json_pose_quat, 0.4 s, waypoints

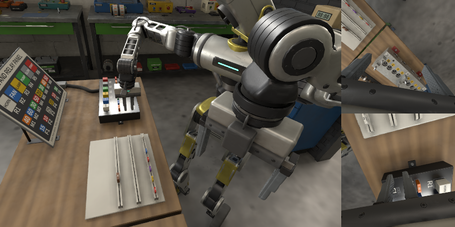R 247 -366 80, 0 -1 -100, 84 -55 0, 20. L 464 192 368, 0 0 -100, 0 100 0, 110. Base. Camera 695 229 634, -62 -48 -62, -65 75 8
{"right": {"position": [0.247, -0.366, 0.080], "rotation": [0.003, 0.880, 0.475, -0.002], "gripper": 0.020}, "left": {"position": [0.464, 0.192, 0.368], "rotation": [0.000, 0.000, 1.000, 0.000], "gripper": 0.110}, "base": [0.000, 0.000, 0.000]}

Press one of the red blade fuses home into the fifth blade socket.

{"right": {"position": [0.313, -0.232, 0.080], "rotation": [0.001, 0.881, 0.473, 0.001]}}
